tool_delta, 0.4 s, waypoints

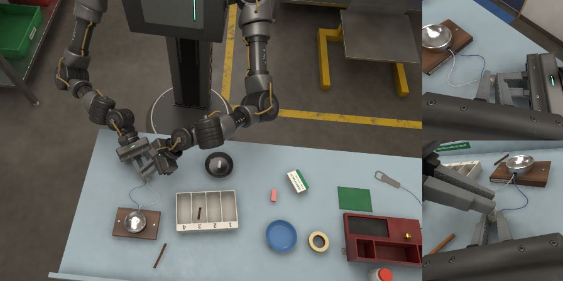R -206 1052 399, 41 45 -79, -89 1 -46, 16. L -201 1009 394, -68 67 -29, -39 0 92, 11. Camera 1946, 2 89 45, 100 -2 0

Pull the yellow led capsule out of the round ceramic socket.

R501500500500500500484 L521500481500501501490
